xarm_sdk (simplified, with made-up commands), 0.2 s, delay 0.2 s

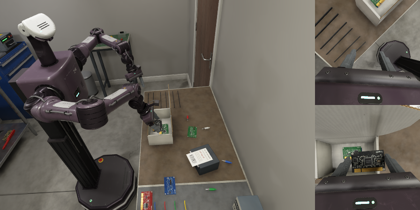R 542 -83 147, 45 2 -89, 4 -100 0, 89. L 421 236 188, 25 -29 -93, -76 -66 0, 60. Base. Camera 605 -809 929, -5 75 -66, 100 -1 -9
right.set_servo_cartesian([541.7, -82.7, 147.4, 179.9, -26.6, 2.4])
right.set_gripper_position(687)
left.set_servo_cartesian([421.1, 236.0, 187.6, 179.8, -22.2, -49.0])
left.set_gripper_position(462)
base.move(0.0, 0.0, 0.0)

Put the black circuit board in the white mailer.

right.set_servo_cartesian([572.9, -10.7, 134.2, 180.0, -27.6, 0.1])
right.set_gripper_position(636)
left.set_servo_cartesian([420.7, 236.5, 187.3, 179.9, -22.2, -49.0])
base.move(0.2, -0.2, 0.0)
